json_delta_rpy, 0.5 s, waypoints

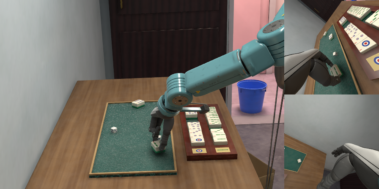R 470 24 1391, 0 0 -100, 100 0 0, 96, tips 15 -12 123, 21 106 124, 4 106 125. L 433 488 843, 16 13 -98, -64 76 0, 23, tips 15 -19 125, 15 -70 126, 6 -44 74. Base. Camera 33 1584 1424, 35 -87 -35, -93 -36 -5

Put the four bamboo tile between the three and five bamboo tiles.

{"right": {"position": {"x": -0.5, "y": 0.2, "z": 0.3}}, "left": {"position": {"x": -22.5, "y": -29.8, "z": 23.3}, "rotation": {"roll": 0.2, "pitch": 0.0, "yaw": 11.8}, "grip": 0.07, "thumb": {"thumb_x": 0.5, "thumb_y": -14.1, "thumb_z": -3.1}, "index": {"index_x": 1.0, "index_y": 12.9, "index_z": -3.7}, "middle": {"middle_x": 0.1, "middle_y": -0.1, "middle_z": -5.2}}}
